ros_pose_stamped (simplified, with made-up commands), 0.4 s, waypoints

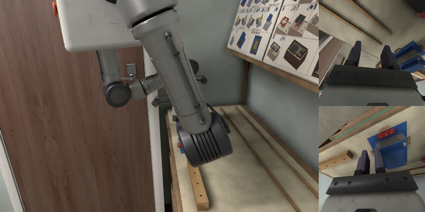R 252 32 103, 0 0 -100, 53 85 0, 15. L 382 251 105, 0 0 -100, 13 -99 0, 50. Base. Camera -71 -700 489, 29 89 -34, 94 -33 -5
right_pose: {position: {x: 0.2521, y: 0.0323, z: 0.1025}, orientation: {x: 0.275, y: 0.961, z: 0.002, w: 0.001}}
right_gripper: {position: 0.0150}
left_pose: {position: {x: 0.3824, y: 0.2512, z: 0.1045}, orientation: {x: -0.998, y: -0.064, z: 0.001, w: 0.000}}
left_gripper: {position: 0.0495}
base: {forward: 0.0000, left: 0.0000, turn_left: 0.000}

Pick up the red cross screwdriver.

right_pose: {position: {x: 0.2420, y: -0.0022, z: 0.1046}, orientation: {x: 0.531, y: 0.847, z: -0.002, w: 0.002}}
left_pose: {position: {x: 0.4293, y: 0.1997, z: 0.0895}, orientation: {x: -0.944, y: -0.330, z: 0.002, w: -0.001}}
left_gripper: {position: 0.0519}
base: {forward: 0.0001, left: 0.0002, turn_left: 0.000}
